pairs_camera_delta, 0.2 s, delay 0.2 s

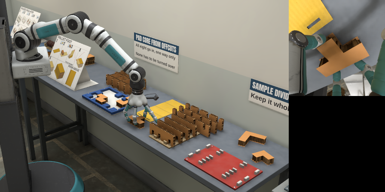R -35 120 2042, 0 91 41, -75 27 -60, 76, tips 0 -46 147, 112 -37 129, 27 37 147, -27 37 147, -113 -37 129. Base. Camera 976, 0 -91 -41

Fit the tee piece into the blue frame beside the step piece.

position x=-1 y=-25 z=-11 grip=-15 thumb thumb_x=+0 thumb_y=+3 thumb_z=-1 index index_x=-3 index_y=+1 index_z=+3 middle middle_x=+0 middle_y=+0 middle_z=-1 ring ring_x=+2 ring_y=-2 ring_z=-1 little little_x=+4 little_y=+2 little_z=+4 | base forward=+0 left=+0 turn_left=+0.0
